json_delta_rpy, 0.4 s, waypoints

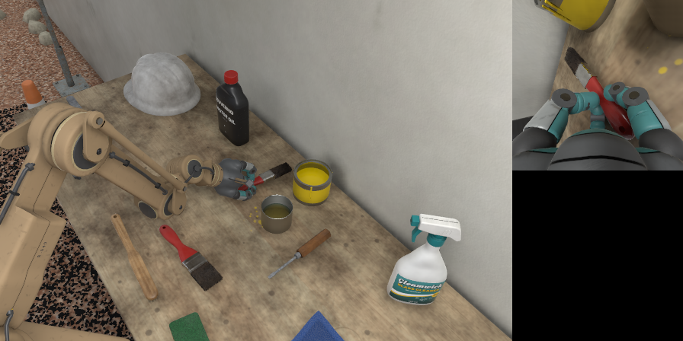R 655 -325 24, 50 -62 -60, -38 47 -80, 13, tips 0 -9 110, 18 10 118, -18 10 118. Camera -186 -485 941, 69 12 -72, 16 -99 0

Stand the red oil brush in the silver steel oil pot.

{"arm": {"position": {"x": 0.3, "y": -0.1, "z": 5.5}, "rotation": {"roll": -0.1, "pitch": 0.0, "yaw": 0.0}, "grip": 0.00, "thumb": {"thumb_x": 0.0, "thumb_y": 0.1, "thumb_z": -0.1}, "index": {"index_x": -18.5, "index_y": -10.7, "index_z": -16.6}, "middle": {"middle_x": 17.6, "middle_y": -10.7, "middle_z": -16.5}}}
